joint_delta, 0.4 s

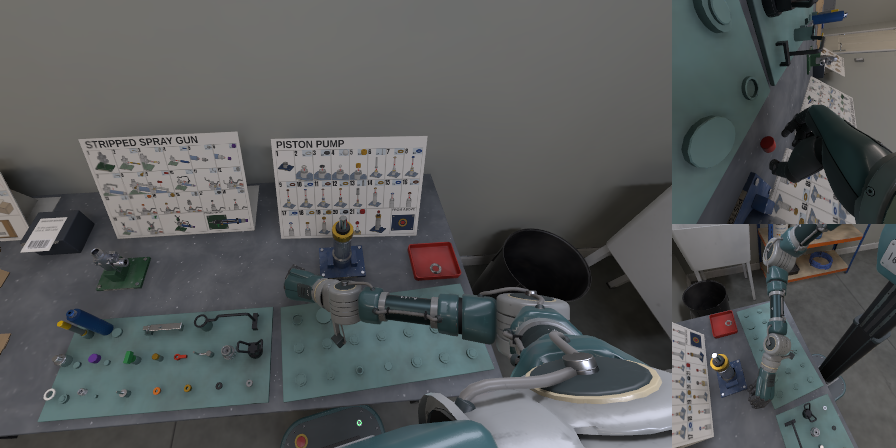R joints 22 36 -72 96 -16 -28 2, 472 -22 40, 69 -15 -71, 20 98 -1, 26, tips 15 18 125, 16 75 125, 6 43 74, -10 40 66, -21 39 59. Torso joints 873. Base. Head -15 55. Camera 122 -22 784, 55 -15 -82, -26 -97 0

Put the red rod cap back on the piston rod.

R494492504485491509502501t500500500i500500500m500500500r500500501l500500500 B500500500 E500500
